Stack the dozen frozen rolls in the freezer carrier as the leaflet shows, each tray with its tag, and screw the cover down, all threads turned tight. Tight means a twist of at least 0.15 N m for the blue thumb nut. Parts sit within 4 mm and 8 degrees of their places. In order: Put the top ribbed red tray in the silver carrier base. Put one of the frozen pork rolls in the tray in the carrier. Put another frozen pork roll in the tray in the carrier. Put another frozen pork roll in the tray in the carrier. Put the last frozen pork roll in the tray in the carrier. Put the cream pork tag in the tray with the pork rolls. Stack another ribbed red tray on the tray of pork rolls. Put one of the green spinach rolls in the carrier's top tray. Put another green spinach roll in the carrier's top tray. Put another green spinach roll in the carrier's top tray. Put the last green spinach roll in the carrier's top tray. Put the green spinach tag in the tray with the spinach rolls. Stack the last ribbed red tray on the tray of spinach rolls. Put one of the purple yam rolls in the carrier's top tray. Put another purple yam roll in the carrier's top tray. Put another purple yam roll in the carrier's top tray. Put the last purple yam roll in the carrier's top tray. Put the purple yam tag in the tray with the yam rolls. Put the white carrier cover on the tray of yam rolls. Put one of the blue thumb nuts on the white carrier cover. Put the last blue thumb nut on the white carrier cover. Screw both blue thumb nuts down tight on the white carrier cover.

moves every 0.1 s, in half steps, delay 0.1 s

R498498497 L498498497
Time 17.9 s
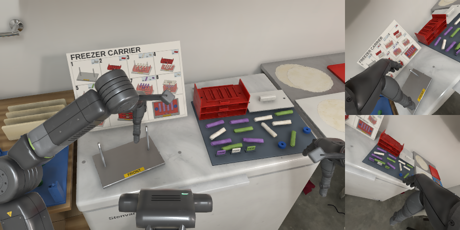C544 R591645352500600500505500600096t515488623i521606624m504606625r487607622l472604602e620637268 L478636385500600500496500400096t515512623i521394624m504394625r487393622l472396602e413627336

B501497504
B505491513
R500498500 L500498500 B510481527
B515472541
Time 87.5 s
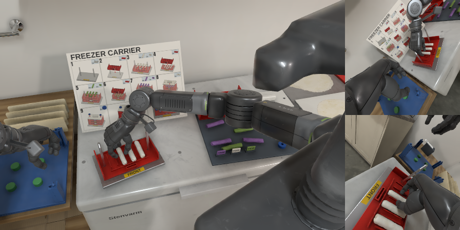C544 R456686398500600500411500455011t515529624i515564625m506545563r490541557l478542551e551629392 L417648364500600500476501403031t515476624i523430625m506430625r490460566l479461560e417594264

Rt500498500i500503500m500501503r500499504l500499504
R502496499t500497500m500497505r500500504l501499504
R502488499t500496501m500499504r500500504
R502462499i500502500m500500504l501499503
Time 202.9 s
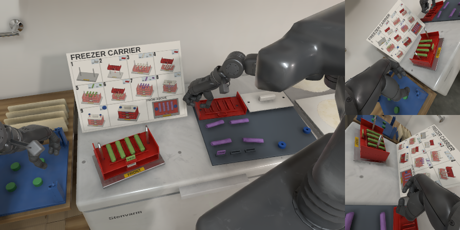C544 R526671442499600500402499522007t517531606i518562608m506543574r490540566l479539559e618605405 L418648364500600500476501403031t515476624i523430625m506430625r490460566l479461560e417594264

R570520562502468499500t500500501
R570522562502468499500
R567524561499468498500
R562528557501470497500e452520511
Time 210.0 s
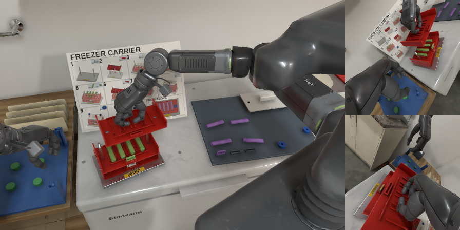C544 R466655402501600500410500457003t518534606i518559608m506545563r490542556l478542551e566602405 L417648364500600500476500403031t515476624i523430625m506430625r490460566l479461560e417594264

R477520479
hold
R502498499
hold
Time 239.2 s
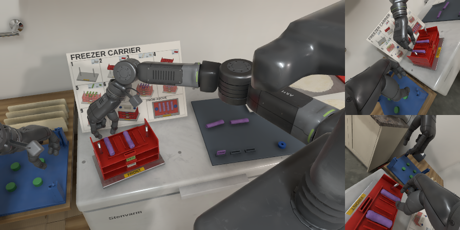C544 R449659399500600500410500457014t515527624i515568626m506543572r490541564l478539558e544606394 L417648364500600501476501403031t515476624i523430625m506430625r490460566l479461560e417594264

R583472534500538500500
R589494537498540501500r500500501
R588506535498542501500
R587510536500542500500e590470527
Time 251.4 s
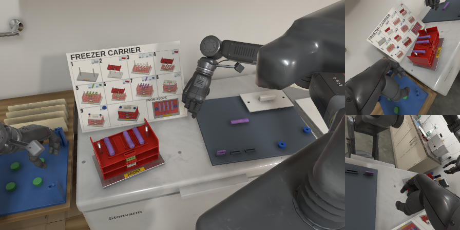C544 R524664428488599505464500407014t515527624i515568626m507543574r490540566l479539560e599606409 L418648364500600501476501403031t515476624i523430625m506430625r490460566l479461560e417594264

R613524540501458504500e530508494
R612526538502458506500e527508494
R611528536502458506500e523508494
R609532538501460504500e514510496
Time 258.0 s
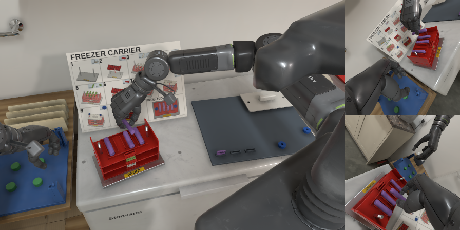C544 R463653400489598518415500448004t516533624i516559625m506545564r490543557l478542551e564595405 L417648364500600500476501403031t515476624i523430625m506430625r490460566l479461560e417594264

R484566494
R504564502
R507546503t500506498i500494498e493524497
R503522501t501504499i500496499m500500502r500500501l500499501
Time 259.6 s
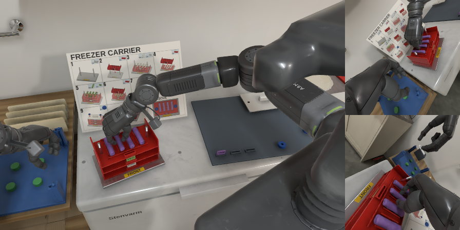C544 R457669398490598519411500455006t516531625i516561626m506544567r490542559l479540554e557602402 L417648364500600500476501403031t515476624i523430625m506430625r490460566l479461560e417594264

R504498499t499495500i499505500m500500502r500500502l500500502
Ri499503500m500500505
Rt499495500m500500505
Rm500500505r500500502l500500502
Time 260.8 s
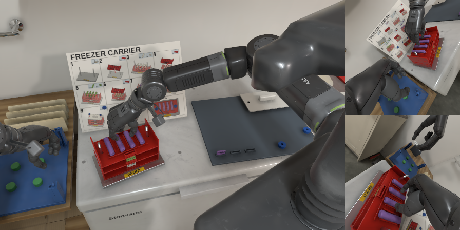C544 R463663399493598519406500467020t515521625i515568625m506544574r490541565l478540559e563594404 L417648364500600500476501403031t515476624i523430625m506430625r490460566l479461560e417594264

R564474503494540499500r500499501e544444504
R564474503494540499500
R560478503494538499500
R550478503497532499500
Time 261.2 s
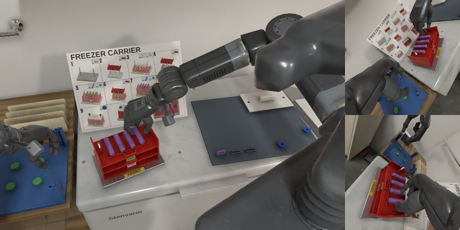C544 R476659399499599516400500493015t515526625i515568625m506544574r490540566l479539560e573583406 L417648364500600500476500403031t515476624i523430625m506430625r490460566l479461560e417594264

R536486500497522499500
R519494499
hold
hold
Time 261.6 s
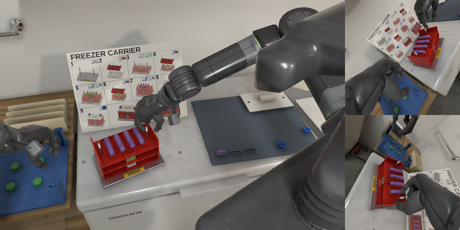C544 R483656399501599514400500509015t515526625i515568625m506544574r490540566l479539560e579580406 L418648364500600501476501403031t515476624i523430625m506430625r490460566l479461560e417594264

hold
hold
R504498499
R506498498
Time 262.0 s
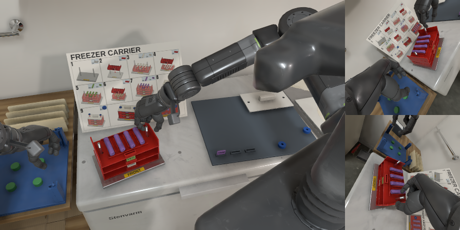C544 R483656400501599514400500509015t515526625i515568625m506544574r490540566l479539560e579580406 L417648364500600500476501403031t515476624i523430625m506430625r490460566l479461560e417594264

hold
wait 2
Rt500499500i500502500m500500501
Rt500491502i500511502m499501510
Rt500478502i502521502m498514535
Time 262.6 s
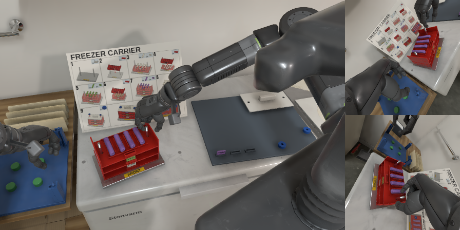C544 R483656399501599514400500509016t515526625i515569626m506544575r490540566l479539560e579580406 L417648364500600500476501403031t515476624i523430625m506430625r490460566l479461560e417594264

Rt500469500i505532500m497543548
Rt500470497i505525498m499557540
Ri506517497m502544517
Ri504507498m503525501
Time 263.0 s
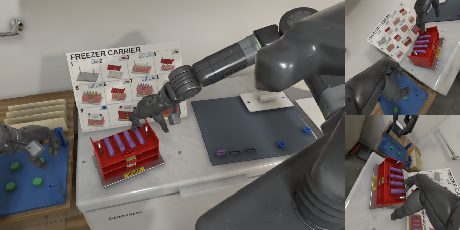C544 R483656399501599514400500509087t515493625i520601626m504589626r490540566l479539560e579580406 L417648364500600500476501403031t515476624i523430625m506430625r490460566l479461560e417594264

Rm502512499
hold
hold
hold
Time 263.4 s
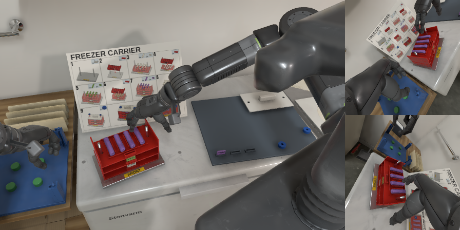C544 R483656399501599514400500509096t515488623i523605624m507607625r490540566l479539560e579580406 L417648364500600500476501403031t515476624i523430625m506430625r490460566l479461560e417594264

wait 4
R513486501500506500500t500506501i500496501m500498500
R524476501500514500500t500512501i500489501m500492500
R536474503498522501500t500516501i500484501m500488500
R543486500497526502500t500514500i500487500m500488500
R550496503496528501500t500513500i500488500m500488500
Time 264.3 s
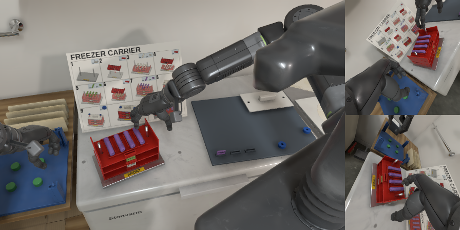C544 R487653400502599514401500517084t515499624i523595625m506600625r490540566l479539560e582578406 L417648364500600500476501403031t515476624i523430625m506430625r490460566l479461560e417594264

R553502503497530499500t500514500i500488500m500488500e533496502
R553506503497532499500t500514500i500487500m500488500e530498502
R554508502497532502500t500512500i500488500m500488500e530506502
R554512502497532502500t500510500i500488500m500488500e530508502
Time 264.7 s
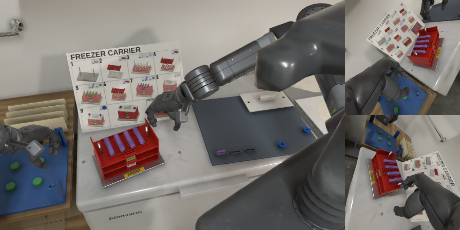C544 R497653400504599511407500537052t515515624i523579625m506585625r490540566l479539560e589578407 L417648364500600501476501403031t515476624i523430625m506430625r490460566l479461560e417594264

R554512502497532502500t500508500i500488500m500488500e530510502
R554512502497532499500t500508500i500489500m500488500
R554512502496532501500t500508500i500495500m500488500
R554512502497532502500t500503500i500496500m500495500
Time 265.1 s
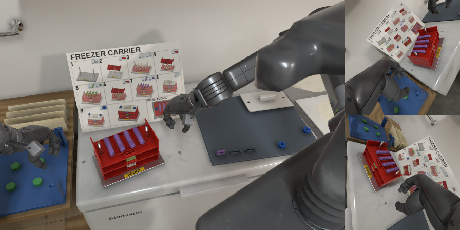C544 R507656401505600508417500556026t515526624i523565625m506570626r490540566l479539560e596580407 L418648364500600500476501403031t515476624i523430625m506430625r490460566l479461560e417594264

R554512502497534502500t500503500m500495500
R554512502498532501500t500501499m500499499
R554512502498532501500t500506499i500496499m500496499r500501498l500500498
R554512502498532501500t500499500i501500500m500499500r500501500l501500500
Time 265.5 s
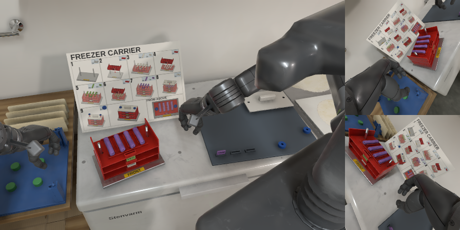C544 R517658401504600504432500574016t515531624i523561625m506563625r490540566l479539560e602583407 L418648364500600500476501403031t515476624i523430625m506430625r490460566l479461560e417594264

R554512502498532504500t500503499i500498499m500498499r500500499l500500499e529508497
R554512502498532504500t500499501i500502501m500500501r500500501l500500501
R554514502499532503500
R553516501498532501500m500501501r500500501
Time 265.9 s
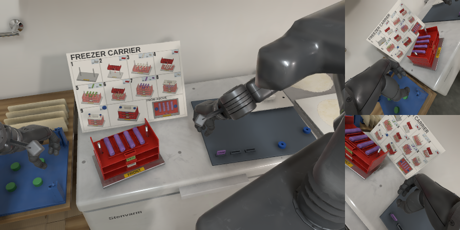C544 R528661402503600502450499587012t515533623i524559625m506561625r490540565l479539559e608585407 L418648364500600501476501403031t515476624i523430625m506430625r490460566l479461560e417593264

R554520502498532501500
R550528503499530503500
R547540502499528503500
R539552501499524503500e508530502
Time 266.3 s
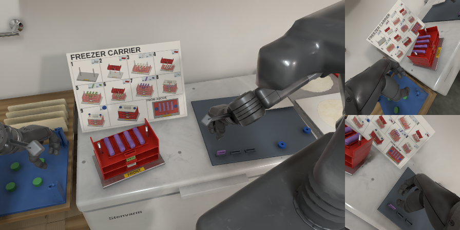C544 R538665402501600501470500595014t515532625i524561626m506561626r490540566l479539560e614590406 L418648364500600500476500403031t515476624i523430625m506430625r490460566l479461560e417594264

R532558501498518501500e498528504
R519560499500510500500e493532504
R509552499e495538503
R502532499e497528502
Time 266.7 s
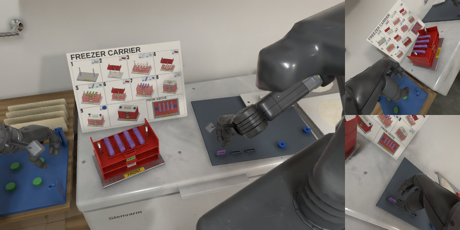C544 R544677403500600500483500599014t515532625i524561626m506561626r490540566l479539560e614596407 L418648364500600500476500403031t515476624i523430625m506430625r490460566l479461560e417594264

R502512499e500514500
hold
hold
hold
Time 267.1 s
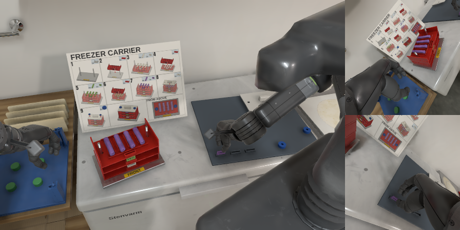C544 R544681403500600500483500599014t515532625i524561626m506561626r490540566l479539560e614600407 L418648364500600500476501403031t515476624i523430625m506430625r490460566l479461560e417594264

R501510497
R499524496
R499530496
R501526497
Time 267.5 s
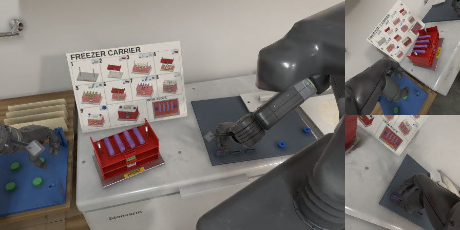C544 R544684402500600500483500599014t515532625i524561626m506561626r490540566l479539560e613601407 L418648364500600500476500403031t515476624i523430625m506430625r490460566l479461560e417594264

R502516499
hold
hold
Rt500504500i500495500m500497500
Rt500506500i500493500m500494500
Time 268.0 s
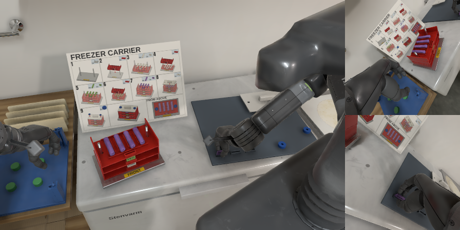C544 R544687402500600500483500599014t515532625i524561626m506561626r490540566l479539560e612604407 L418648364500600500476500403031t515476624i523430625m506430625r490460566l479461560e417594264

Rt500506500i500493500
Rt500506500i500493499m500494500
Rt500505500i500495499m500494500
Rt500503499m500498499
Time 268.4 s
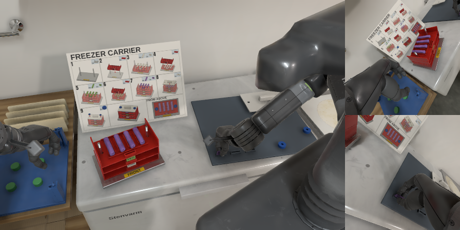C544 R544687402500600500483500599002t515538625i524555626m506556626r490540566l479539560e612603407 L418648364500600500476500403031t515476624i523430625m506430625r490460566l479461560e417594264

Rt501509497i499495498m499497498r500500498l500500499
Rt501514494i498493497m499495496r500500497l501500497
Rt502515494i498492497
Rt501515494i497490496m500493496r500500497
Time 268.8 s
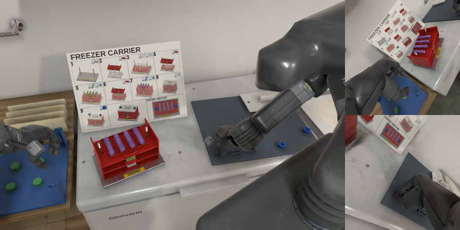C544 R544687402500600500483500599000t515539625i524553626m506554625r490540564l479539559e612603407 L418648364500600500476500403031t515476624i523430625m506430625r490460566l479461560e417594264

Ri497490497m500493497r500500497l501500497
hold
R501498497r500500497
Ri498490496r500500497l500500498
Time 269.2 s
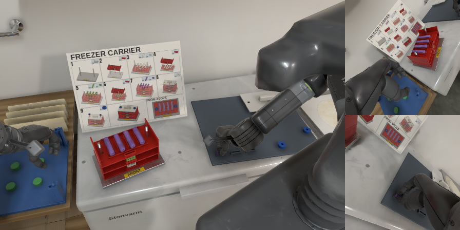C544 R544687402500600500483500599000t515539624i524553626m507554625r490540561l479539555e612603407 L418648364500600500476500403031t515476624i523430625m506430625r490460566l479461560e417594264

hold
hold
R501480497t502515495r500501498l500501499
R499458498
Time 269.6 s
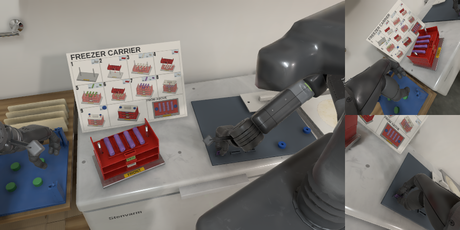C544 R544687402500600500483500599000t515539624i524553626m507554625r490540558l479539553e612604407 L418648364500600500476500403031t515476624i523430625m506430625r490460566l479461560e417594264

R491428497e504460499
R478414496496498498500r499501499l500501499e491448501
R444420492492492496500e457446507 Le500500500
R413440488488488493500e421456512
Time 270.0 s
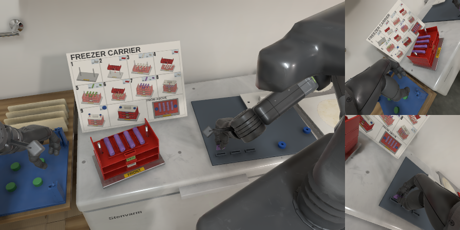C544 R541676402500600499483501598000t515539624i524552626m507554625r490541557l479540552e612597407 L418648364500600500476500403031t515476624i523430625m506430625r490460566l479461560e417594264

R393460485487486492500r500502499l500501499e397470511
R388466483487486492500e394476506 Le501498502
R387470482487486492500e391478498
R387472482487486492500
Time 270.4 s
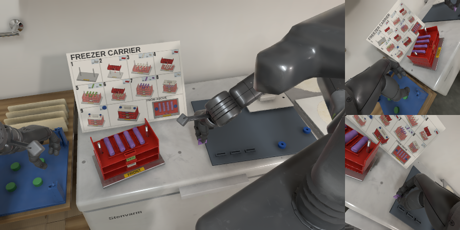C544 R522666399506599491474510596000t515539624i524552626m507554625r490543556l478542551e595590409 L417648364500600500476500403031t515476624i523430625m506430625r490460566l479461560e417595264

R390478482487486492500
R390474482487486492500
R390476482489486491500
R388478483489486491500e396498466
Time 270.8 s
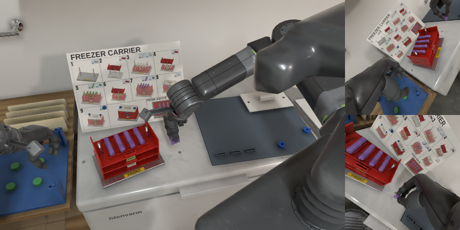C544 R500661395514598484466520592000t515539624i524552626m507554625r490543556l478542551e574588407 L417648364500600500476501403031t515476624i523430625m506430625r490460566l479461560e417594264

R388478483489486491500
R388480483489486491500
R400498483492488491500
R413514486493490493500
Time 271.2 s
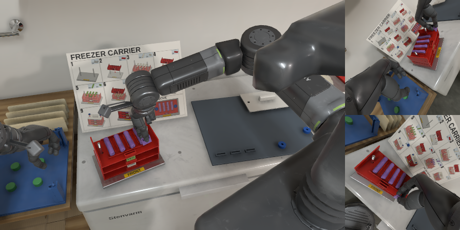C544 R477657392524595477459531586000t515539624i524552626m507554625r490543556l478542551e553588399 L417648364500600500476500403031t515476624i523430625m506430625r490460566l479461560e417594264

R450532493e443550466
R483540499e477552487
R504530502e498540501
R507512503501500502500
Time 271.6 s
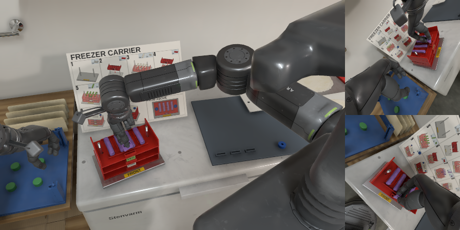C544 R465662389529593475457536583000t515539624i524552626m507554625r490543556l478542551e541597392 L417648364500600501476501403031t515476624i523430625m506430625r490460566l479461560e417593264

hold
L501494497500500500500
R502496499
hold
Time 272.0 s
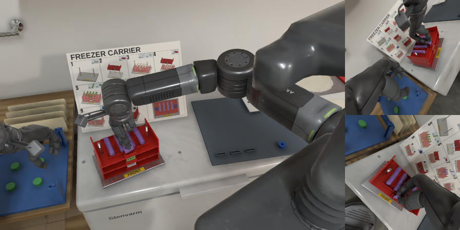C544 R465664390528593475457535583000t515539624i524552626m507554625r490543556l478542551e541599392 L418648364500600500476500403031t515476624i523430625m506430625r490460566l479461560e417594264

hold
hold
R506496501
Rt503516494
hold
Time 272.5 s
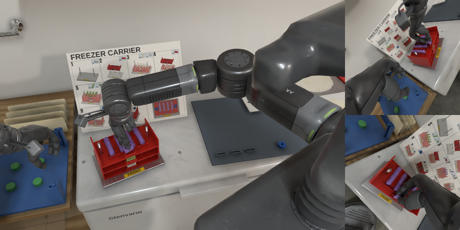C544 R465664390528593475457535583000t515539624i524552626m507554625r490543556l478542551e541599392 L417648364500600500476500403031t515476624i523430625m506430625r490460566l479461560e417594264

hold
R504500499
R504502499501502502500
R507504500
R507504500501502502500
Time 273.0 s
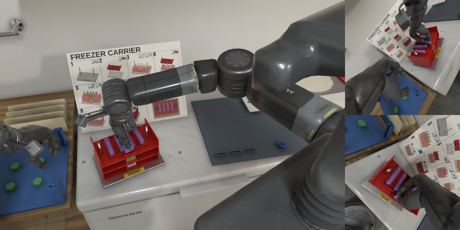C544 R465664390528593476457535583000t515539624i524552626m507554625r490543556l478542551e542599392 L417648364500600500476500403031t515476624i523430625m506430625r490460566l479461560e417594264

R504504499
R503504498
R502504499
hold
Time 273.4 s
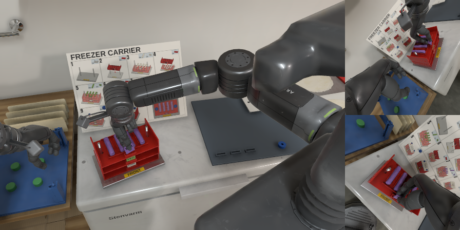C544 R466666390527593476458534584000t515539624i524552626m507554625r490543556l478542551e542600393 L417648364500600500476500403031t515476624i523430625m506430625r490460566l479461560e417594264

R500500500
R499500498504500502500
R501500497507502507500
R506498494513502513500
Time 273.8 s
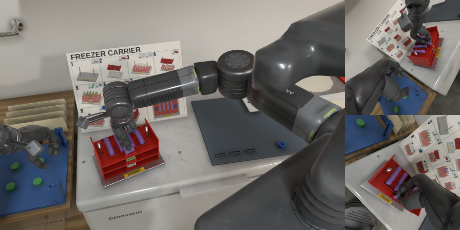C544 R465666390527593476457533584000t515539624i524552626m507554625r490543556l478542551e542600393 L417648364500600500476500403031t515476624i523430625m506430625r490460566l479461560e417594264

R510500493518504519500
R512502489524502525500
R514504488525502527500
R514508488525502527500e521494513
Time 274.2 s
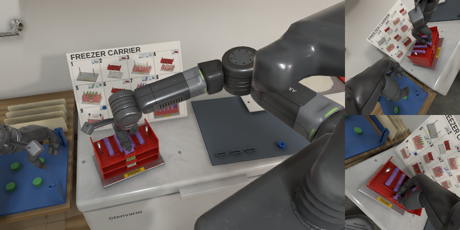C544 R466666390515598487456518588000t515540624i524552626m507554626r490543556l478542551e545599395 L417648364500600500476500403031t515476624i523430625m506430625r490460566l479461560e417594264

R499498503492500491500e491504494
R494498506
Rt503514495i497489496
hold
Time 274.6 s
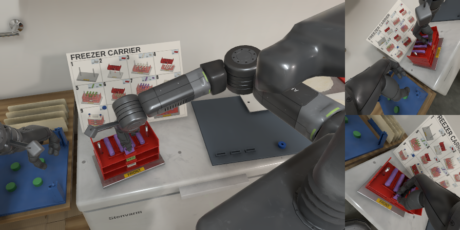C544 R466666389514598488456517588000t516540624i525553626m507554626r490543556l478542551e546599395 L417648364500600500476500403031t515476624i523430625m506430625r490460566l479461560e417594264

hold
hold
R503490501
R503484501
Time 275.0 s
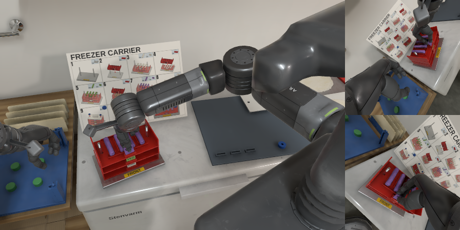C544 R466666389514598488456517588000t516540624i525553626m507554626r490543556l478542551e546599396 L418648364500600500476500403031t515476624i523430625m506430625r490460566l479461560e417594264

R503482501495498496500
R503488501489496491500
R503494501486496486500
R503498501486496486500
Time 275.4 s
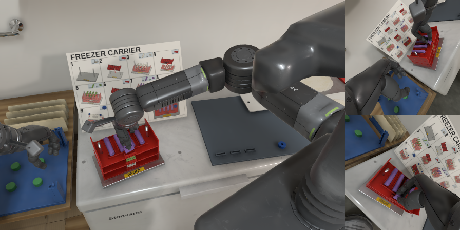C544 R466664390517597485456521587000t516539624i525552626m507554626r490543556l478542551e546598395 L417648364500600500476500403031t515476624i523430625m506430625r490460566l479461560e417594264

R502500499489496491500
R503498501
hold
hold
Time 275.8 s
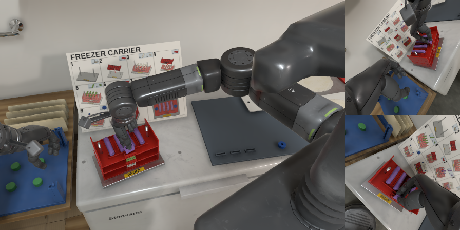C544 R466664389525594478455531584000t516539624i525552626m507554626r490543556l478542551e544599394 L417648364500600500476500403031t515476624i523430625m506430625r490460566l479461560e417594264

R501498502498504501500
R499502506493508497500
R499506506492508496500
R501506502
